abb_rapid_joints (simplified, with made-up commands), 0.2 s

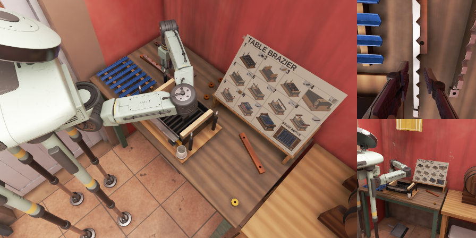R joints 29 97 -82 107 101 -92 -29, 656 215 79, -1 5 -100, 95 31 0, 29. Torso joints 618. Base. Camera 281 -621 1022, 25 48 -84, 89 -46 0
MoveAbsJ [29.0,97.3,-82.4,106.8,100.5,-92.4,-29.4], v10, fine, tool0;
g_MoveTo 28.7;
Set_torso [618.5];
Set_base [0.0,0.0,0.0];

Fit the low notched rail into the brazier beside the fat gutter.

MoveAbsJ [29.1,96.9,-82.8,107.1,99.9,-92.0,-29.5], v30, fine, tool0;
Set_base [0.0,-0.1,0.0];
